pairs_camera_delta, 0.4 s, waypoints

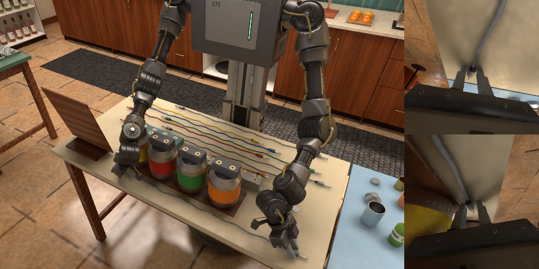R -347 154 1258, -36 39 84, -50 68 -53, 24. L 305 390 978, 45 83 34, 50 -54 67, 25. Base. Camera 935, 0 -77 -63

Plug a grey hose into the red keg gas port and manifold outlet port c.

R: position x=-6 y=+8 z=-4 rotation rx=-5.5 ry=-1.7 rz=+2.2 grip=+1 | L: position x=+0 y=+3 z=+3 rotation rx=+0.3 ry=+0.0 rz=+0.0 grip=+1 | base forward=+0 left=+0 turn_left=+0.1
